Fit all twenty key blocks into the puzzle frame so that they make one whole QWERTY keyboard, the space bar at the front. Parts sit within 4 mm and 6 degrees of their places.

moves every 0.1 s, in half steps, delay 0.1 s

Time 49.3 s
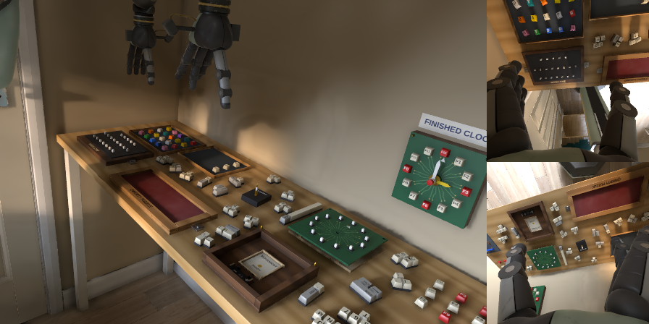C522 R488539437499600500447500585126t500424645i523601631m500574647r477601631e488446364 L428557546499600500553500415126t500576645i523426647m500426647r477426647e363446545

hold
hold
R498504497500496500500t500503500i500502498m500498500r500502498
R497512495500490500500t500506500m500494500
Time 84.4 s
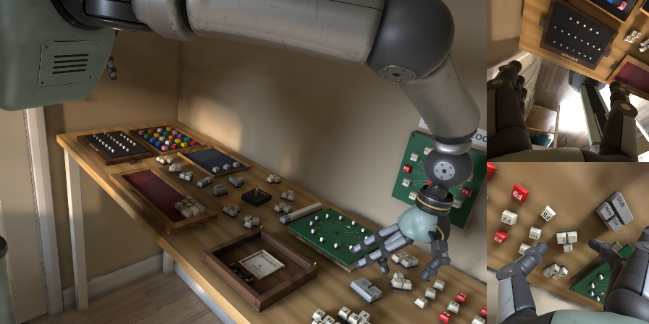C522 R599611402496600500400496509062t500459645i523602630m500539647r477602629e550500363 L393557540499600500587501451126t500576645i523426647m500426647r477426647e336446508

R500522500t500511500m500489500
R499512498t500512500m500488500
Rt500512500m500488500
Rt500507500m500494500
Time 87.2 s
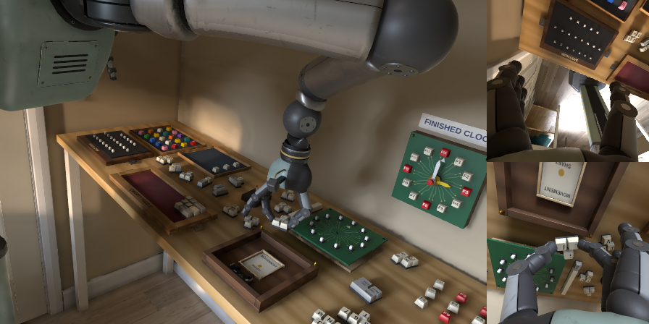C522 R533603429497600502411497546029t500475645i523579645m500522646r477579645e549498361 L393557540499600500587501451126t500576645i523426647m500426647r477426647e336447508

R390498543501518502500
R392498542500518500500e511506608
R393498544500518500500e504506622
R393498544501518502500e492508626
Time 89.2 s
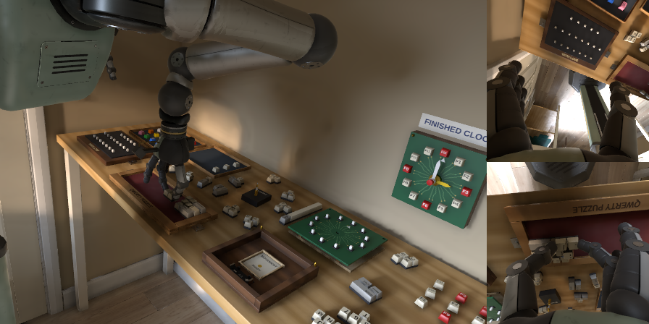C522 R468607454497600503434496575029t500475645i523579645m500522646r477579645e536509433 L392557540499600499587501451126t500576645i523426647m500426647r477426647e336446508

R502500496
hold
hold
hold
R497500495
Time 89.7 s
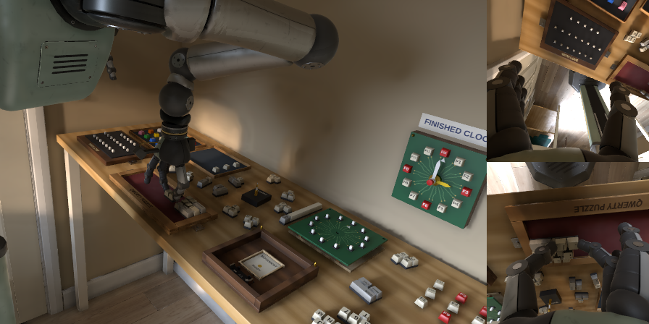C522 R469607454497600503434496575029t500475645i523579645m500522646r477579645e536509433 L393557540499600499587501451126t500576645i523426647m500426647r477426647e336446508

R496504493
R493510492500502500500
R493516492
R497518495
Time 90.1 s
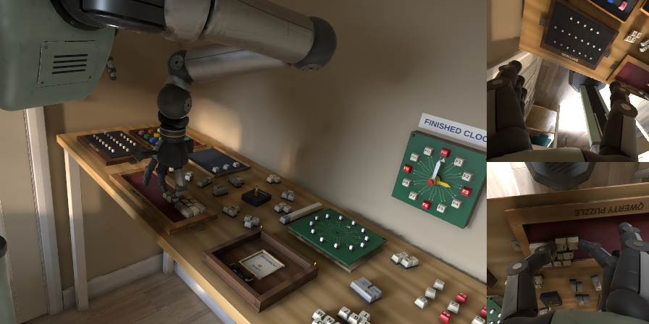C522 R468609453497600503434496575029t500475645i523579645m500522646r477579645e536510433 L393557540499600499587501451126t500576645i523426647m500426647r477426647e336446508

R501516497
R501514497
R501510497
R501506497
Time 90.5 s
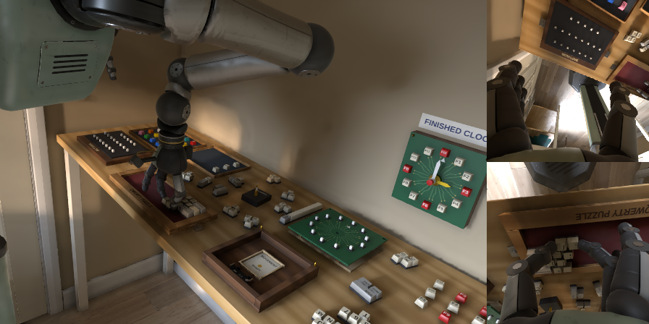C522 R468613453497600503434496575029t500475645i523579645m500522646r477579645e535513433 L393557540499600499587501451126t500576645i523426647m500426647r477426647e336446508

R501504497
hold
hold
hold
Rt500504499m500493499
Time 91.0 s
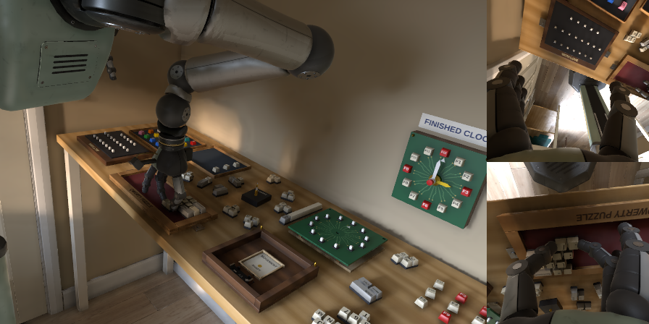C522 R468614453497600503435496575029t500475645i523579645m500522646r477579645e535514433 L393557540499600499587501451126t500576645i523426647m500426647r477426647e336446508

R502498499500502500500t500499500m500499500
Rm500501500
Rt500499500
Rt500499500
R499498498m500501500
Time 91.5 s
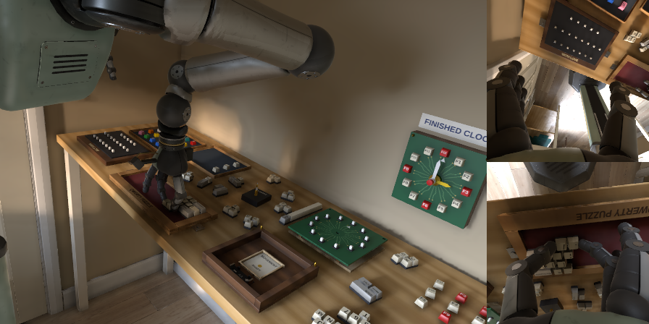C522 R468614453497600503435496576032t500473645i523579645m500523647r477579645e535514432 L393557540499600499587501451126t500576645i523426647m500426647r477426647e336446508

R499490498t500495500i500502499m500505500r500502499
R501480497500498500500t500492500i500512493m500509500r500512493
R508468493500492500500t500489500i500517490m500511500r500517490
R516462488500486500500t500488500i500517489m500512500r500517489
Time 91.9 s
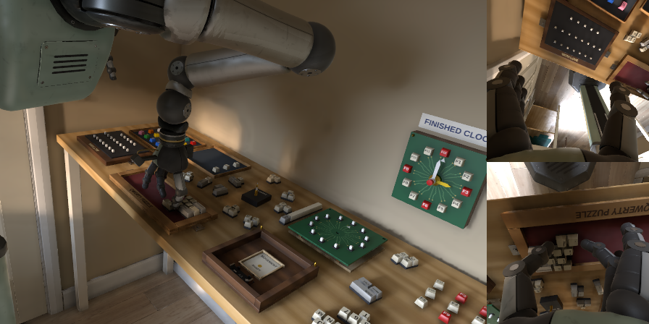C522 R468611453497600503434496575043t500468645i523585642m500529647r477585642e536512433 L393557540499600499587501451126t500576645i523426647m500426647r477426647e336446508

R532462480500476500500t500490500i500512491m500510500r500511492
R546468472500464500500i500508494r500506495
R556480466500456500500r500504496e537472431
R566492462499450498500i500503498r500504496e538476421
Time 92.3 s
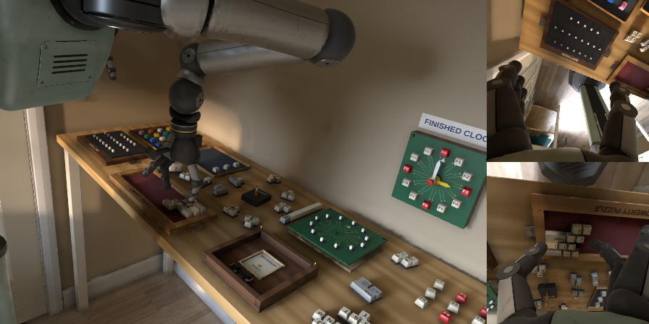C522 R476603449497600502419496559064t500458645i523601631m500540647r477599633e542506425 L392557540499600499587500451126t500576645i523426647m500426647r477426647e336446508

R569498463499448498500e534482414
R564500463498448501500r500502498e527484413
R563500464498448501500
R565498465499448498500
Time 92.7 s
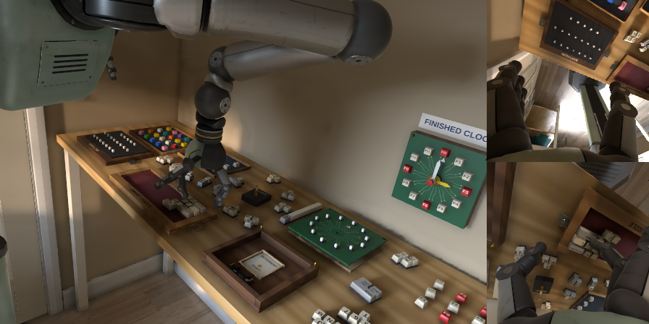C522 R491603441496600501403496524066t500457645i523602630m500541647r477598633e549502406 L393557540499600499587501451126t500576645i523426647m500426647r477426647e336446508

R563498464499450498500r500505495
R561498465500450500500
R562498467500450500500
R561500465499450498500
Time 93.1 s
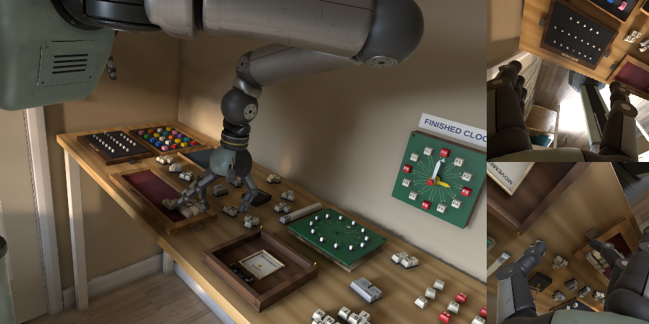C522 R505603434496600500401496486066t500457645i523602629m500541647r477598634e552499387 L393557540499600499587501451126t500576645i523426647m500426647r477426647e336446508

R563500464499450498500
R564498466500450500500
R564498466500450500500
R563498464499448498500
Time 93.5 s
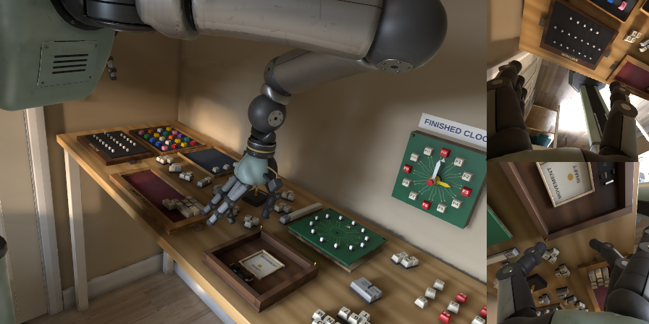C522 R520603427497600498413496451066t500457645i523602629m500541647r477598633e551499370 L393557540499600499587501451126t500576645i523426647m500426647r477426647e336446508

R561498465499448498500
R565500465500448500500
R565500465500448500500
R564498463500448500500
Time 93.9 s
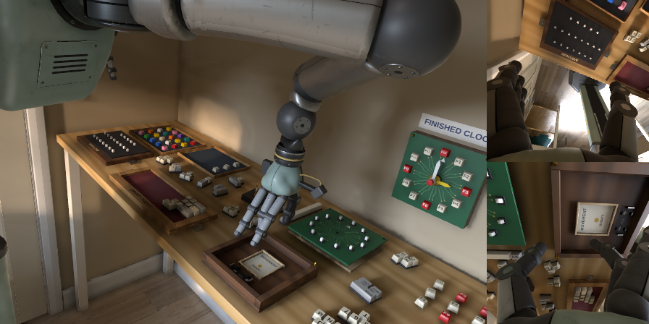C522 R534603419498600497438496421066t500457645i523602629m500541647r477598633e548499358 L393557540499600499587501451126t500576645i523426647m500426647r477426647e336446508

R564498463501448497500
R566498462501446497500
R567498464500446500500
R567498464500446500500
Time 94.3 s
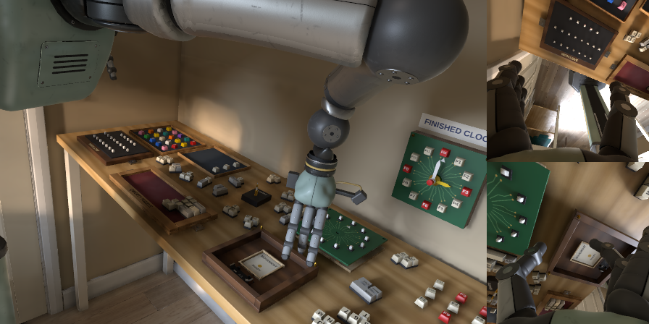C522 R549603412499600497474497404066t500457645i523602629m500541647r477598633e545499348 L393557540499600500587501451126t500576645i523426647m500426647r477426647e336446508

R569500463499444498500
R568500461499444498500
R566504462500444500500
R566512462500444500500
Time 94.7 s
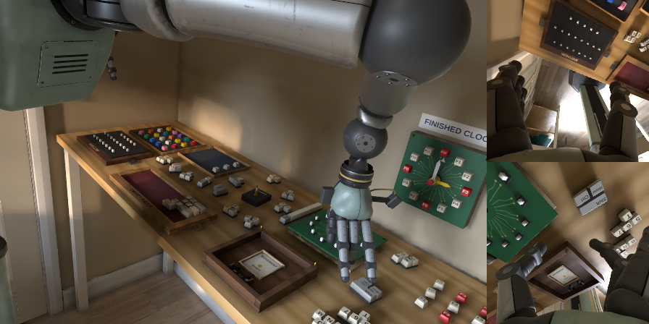C522 R565603404500600497515497401066t500457645i523602629m500541647r477598633e543499344 L393557540499600500587501451126t500576645i523426647m500426647r477426647e336446508

R564520466499448498500
R553524472499456498500
R537522480500470500500
R522518487502482499500
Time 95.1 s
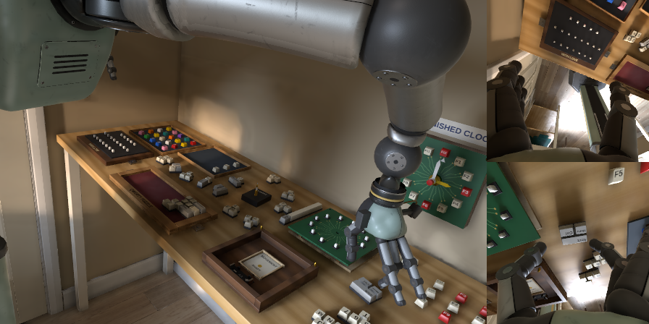C522 R578608397501600497548497413066t500457645i523602629m500541647r477598633e543499345 L393557540499600500587501451126t500576645i523426647m500426647r477426647e336446508

R509510492501490497500
hold
hold
hold
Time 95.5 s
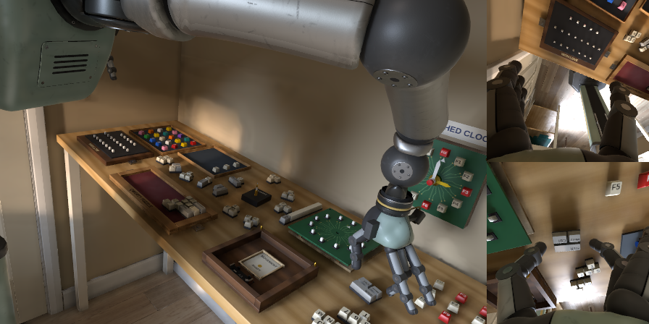C522 R580610396502600498554497416066t500457645i523602629m500541647r477598633e543499345 L393557540499600500587501451126t500576645i523426647m500426647r477426647e336446508

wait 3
R496496500
hold
R496496500
hold
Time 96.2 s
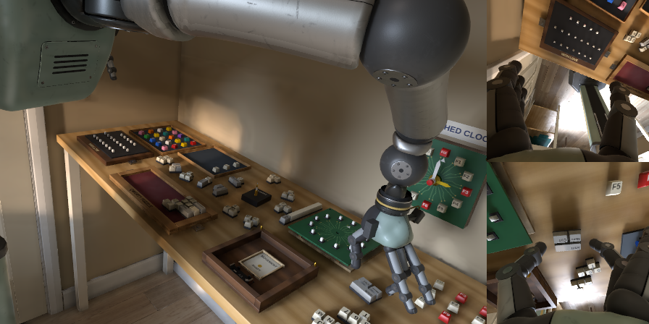C522 R580610396502600498554497416066t500457645i523602629m500541647r477598633e543499345 L393557540499600500587501451126t500576645i523426647m500426647r477426647e336446508

hold
R500508500t500502500m500498500
R500518500t500505500m500495500
R499522498499500503500t500508500m500492500
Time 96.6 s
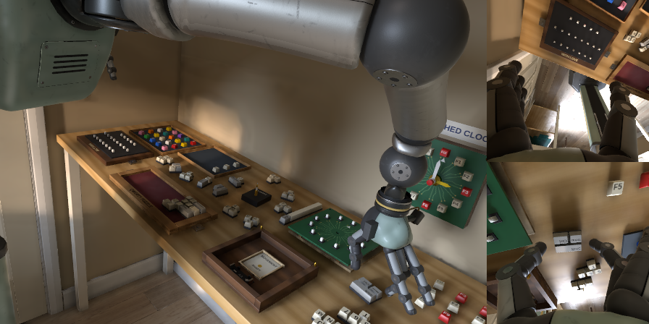C522 R580612397502600498554497416064t500458645i523602629m500540647r477598633e543499346 L393557540499600500587501451126t500576645i523426647m500426647r477426647e336446508

R499522498t500511500m500489500
R497512499500502500500t500501500m500498500
R498502501t500505499i500498502m500492498r500504497
Rt500502500i500501500m500497500r500505496
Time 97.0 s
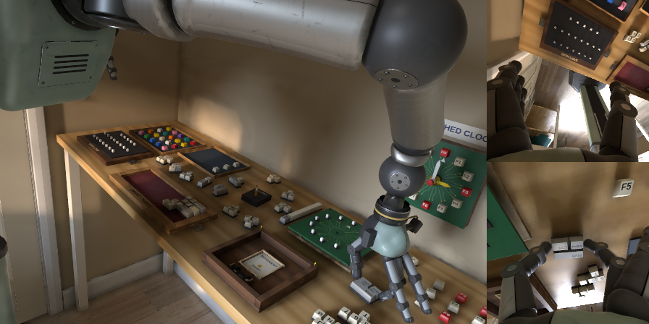C522 R580616397501600497553497415049t500465645i523602629m500532647r477598633e545500348 L393557540499600500587501451126t500576645i523426647m500426647r477426647e336446508

Rt500505500m500496500
Rt500501500m500498500
R497496499t500504499i500499501m500492498r500499500
R496490500t500507498i500496504m500487496r500496503
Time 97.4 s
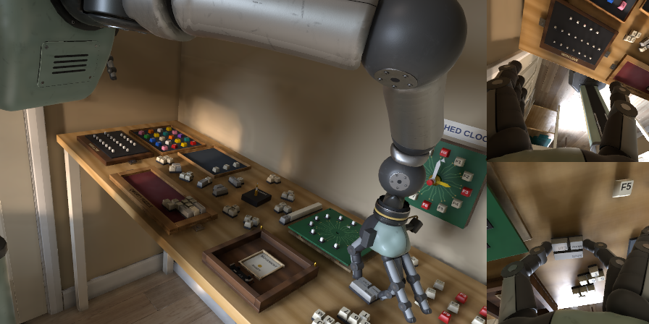C522 R580616397501600497553497415045t500467645i523602630m500530647r477601630e545500349 L393557540499600500587501451126t500576645i523426647m500426647r477426647e336446508

R493480500500504500500t500509498i500492506m500487496r500493505
R483466506500512500500t500510498i500492506m500487497r500494505
R470454511500522500500i500494505r500496503
R453452519500534500500i500493504
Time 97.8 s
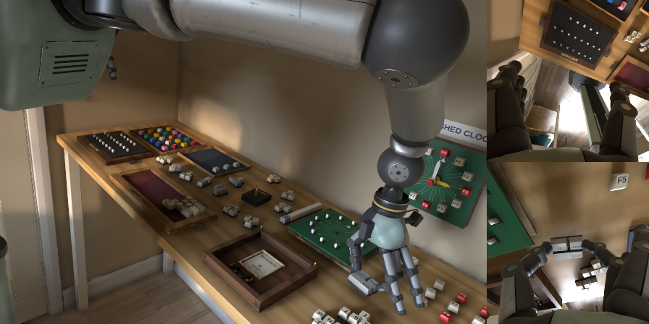C522 R578611398501600497548497412043t500467645i523594636m500528646r477591639e544499346 L393557540499600500587501451126t500576645i523426647m500426647r477426647e336446508

R442458524500544500500t500509498i500493504r500498501
R433472529500552500500i500494504
R429486529500556500500i500493504r500498501
R429494529500556500500i500493504r500496502
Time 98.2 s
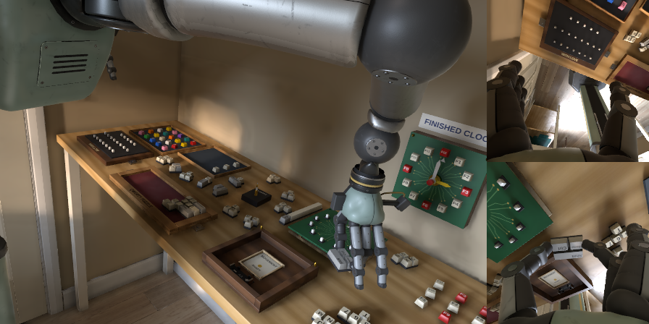C522 R565603403500600497515497401043t500468645i523587641m500528646r477589640e542498343 L393557540499600500587501451126t500576645i523426647m500426647r477426647e336446508

R431496528500554500500i500496502r500496502
R429498529500554500500i500497501r500496502
R429498529500556500500i500497501r500496502
R431498528500556500500i500497501r500495502
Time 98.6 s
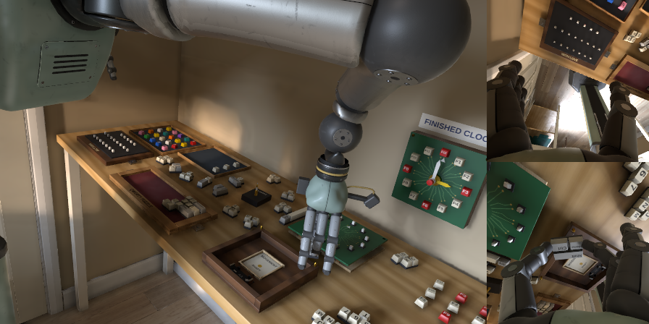C522 R550603409499600497474497404043t500468645i523581644m500528646r477584642e543498345 L393557540499600500587501451126t500576645i523426647m500426647r477426647e336446508

R432498527500554500500
R432498527501554502500r500496502
R432498527501552502500
R437498527500550500500
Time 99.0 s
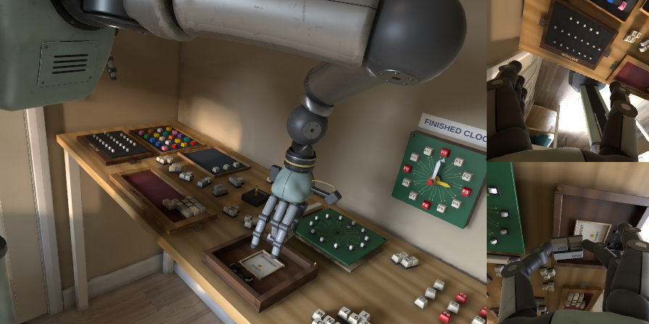C522 R535603415498600498437497422043t500468645i523578645m500528646r477579645e546499350 L393557540499600500587501451126t500576645i523426647m500426647r477426647e336446508

R437498527500552500500e518500545
R436498525500552500500
R438498526502550499500
R436498525500550500500
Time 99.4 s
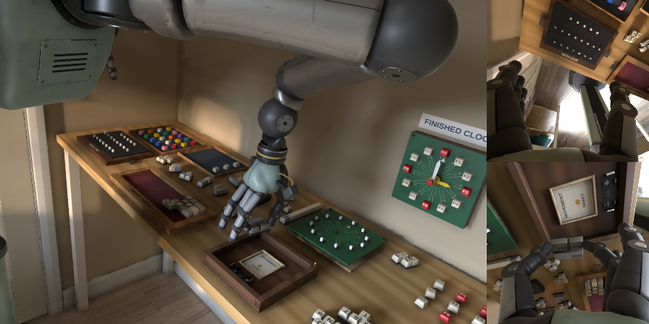C522 R521603421497600498413497451043t500468645i523578645m500528646r477578645e549500359 L393557540499600500587501451126t500576645i523426647m500426647r477426647e336446509

R436498525501550502500
R438498526501550502500
R442498524500548500500e509504572
R440498525500548500500
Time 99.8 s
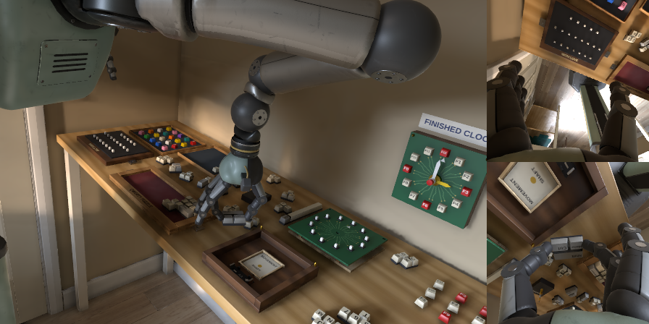C522 R508603427496600500401496486043t500468645i523578645m500528646r477578645e551502372 L393557540499600500587501451126t500576645i523426647m500426647r477426647e336446509

R440498525500548500500
R439498523500548500500
R442498524500548500500
R440498525501548502500
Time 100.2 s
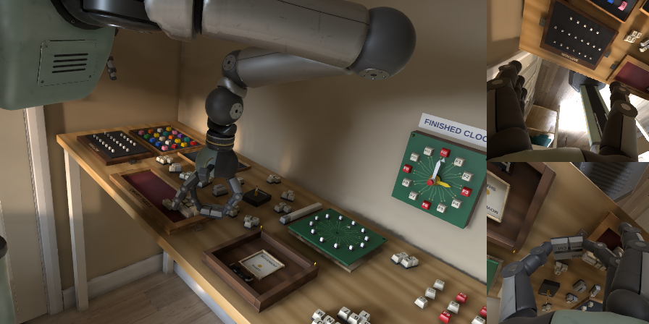C522 R495603432497600500403497522043t500468645i523578645m500528646r477578645e552504389 L393557540499600500587501451126t500576645i523426647m500426647r477426647e336446508

R440498525503548501500e483500592
R437502524502548499500e477492608
R442504524500546500500
R445510522500544500500
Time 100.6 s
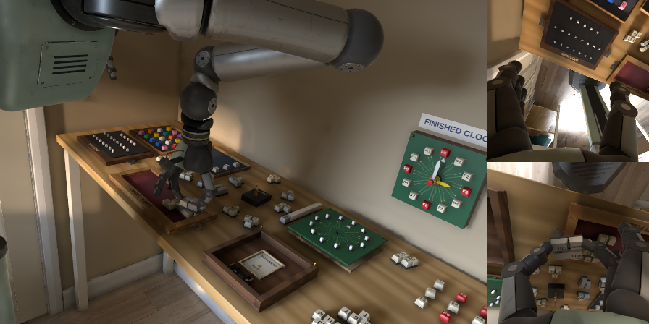C522 R481603438497600502416497555043t500468645i523578645m500528646r477578645e548505409 L393557540499600500587501451126t500576645i523426647m500426647r477426647e336447508

R454514516500538500500e468512571
R468514513501528502500e473498552
R481512507501516502500e482494532
R491506501e491498512
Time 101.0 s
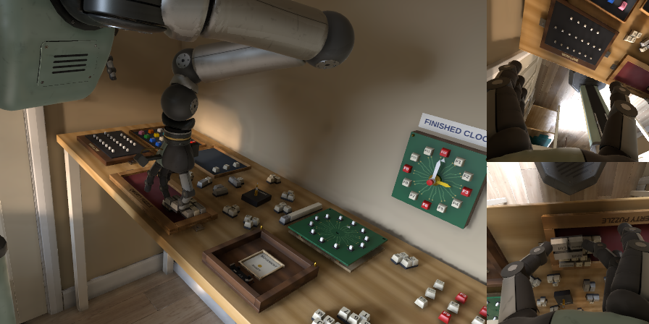C522 R472606441498600502432497574043t500468645i523578645m500528646r477578645e541507425 L393557540499600499587501451126t500576645i523426647m500426647r477426647e336446508

R497502499
hold
R501500497500500500500
hold
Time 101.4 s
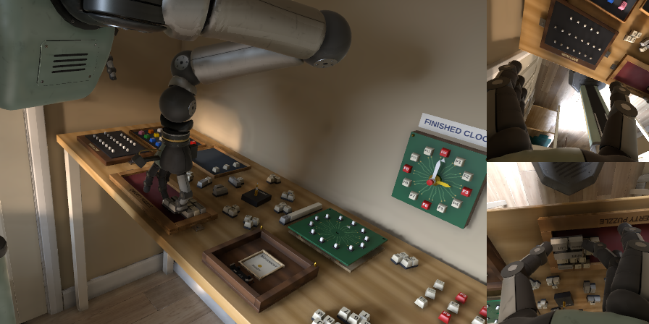C522 R472607442497600502433497575043t500468645i523578645m500528646r477578645e540507427 L393557540499600500587501451126t500576645i523426647m500426647r477426647e336446508

hold
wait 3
R502500496
hold
hold
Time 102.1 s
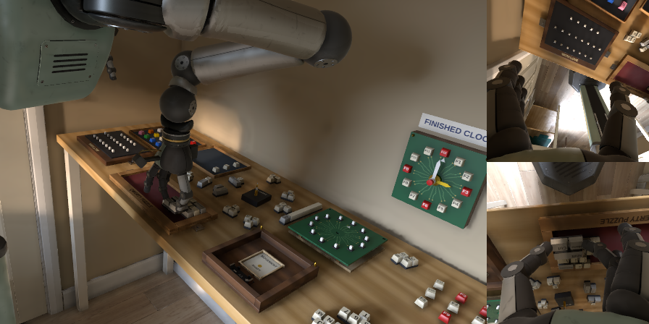C522 R472607442497600502433497574043t500468645i523578645m500528646r477578645e540507427 L393557540499600499587501451126t500576645i523426647m500426647r477426647e336446508

hold
R497502499502502499500
R497508499502504496500
R499514498502504496500
R499518498502504499500
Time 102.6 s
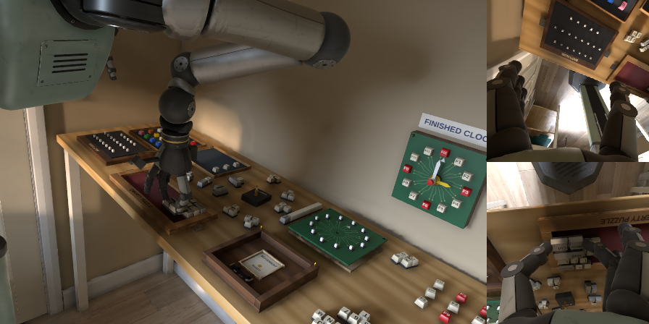C522 R472608442499600503434497575043t500468645i523578645m500528646r477578645e540508428 L393557540499600499587501451126t500576645i523426647m500426647r477426647e336446508

R498518497
R501516497
R500512496
R498510497
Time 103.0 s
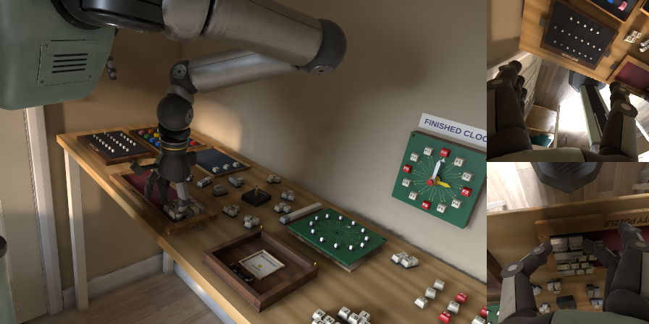C522 R472612442499600503436497577043t500468645i523578645m500528646r477578645e539511427 L393557540499600499587501451126t500576645i523426647m500426647r477426647e336446508

R499506498
R501502497
R501500497
hold
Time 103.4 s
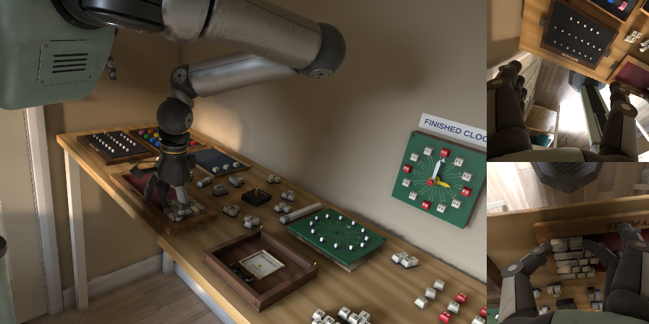C522 R472614441499600503436497577043t500468645i523578645m500528646r477578645e539512427 L393557540499600499587501451126t500576645i523426647m500426647r477426647e336446508

hold
Rt500504500m500493499
Rt500501500m500499500
Rt500499500m500501500
hold
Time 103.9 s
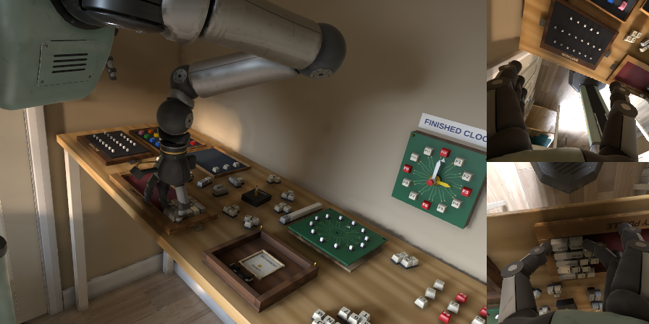C522 R472614441499600503436497577044t500467645i523578645m500529646r477578645e539512427 L393557540499600499587501451126t500576645i523426647m500426647r477426647e336446508

Rt500499500m500501500
R499498498t500499500
R499492498t500496500m500503500
R501482497
R505470501500496500500t500498500i500508496m500504500r500508496
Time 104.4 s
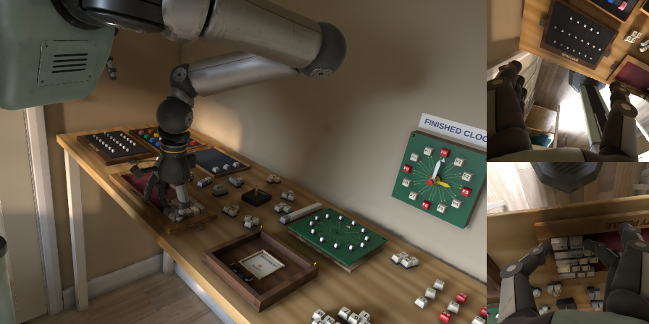C522 R472613441499600503436497577049t500464645i523578645m500532647r477578645e539512427 L393557540499600499587501451126t500576645i523426647m500426647r477426647e336446508

R513460506500490500500i500516491r500514492
R527460514500480500500i500516490r500519488
R540468520500470500500i500515490r500513491
R554480528499460498500i500510493r500511492
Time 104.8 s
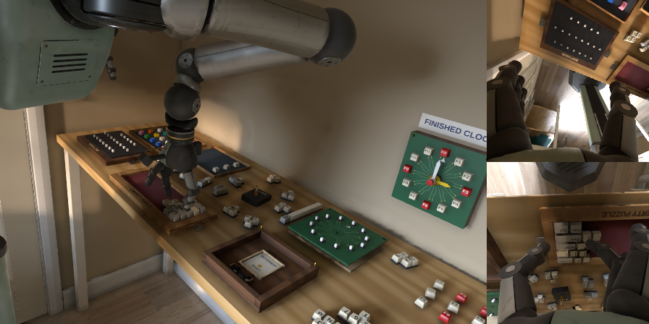C522 R476605444499600504428497569053t500463645i523593636m500535646r477593636e542506425 L392557540499600499587501451126t500576645i523426647m500426647r477426647e336446508

R563492534497456499500i500507495r500507495e520472460
R568496538498452501500e521472457
R568498538500450500500
R569498537500448500500i500501499r500502498
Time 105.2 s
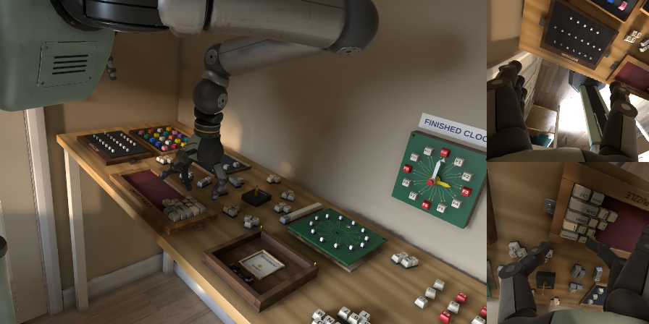C522 R490603452497600502409497540054t500463645i523602630m500535646r477601631e547499415 L393557540499600499587501451126t500576645i523426647m500426647r477426647e336447508

R568498538500448500500
R571498539500448500500
R572498538499446498500
R573498540499446498500e496484509
